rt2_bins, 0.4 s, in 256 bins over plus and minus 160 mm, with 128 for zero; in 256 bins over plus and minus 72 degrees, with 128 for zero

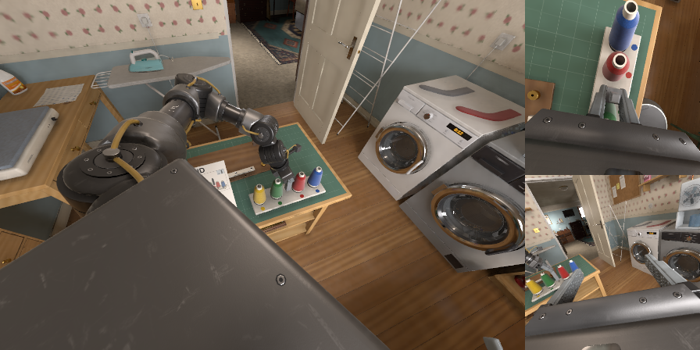R 371 -360 1104, 88 47 -7, 47 -88 0, 110. L 500 258 932, 38 -20 -90, -47 -88 0, 21. Base. Head 43 54. Camera 104 50 1548, 43 40 -81, 68 -73 0

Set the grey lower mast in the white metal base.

0 128 128 128 128 128 128 0 128 128 125 128 128 128 233 128 128 128 128 128
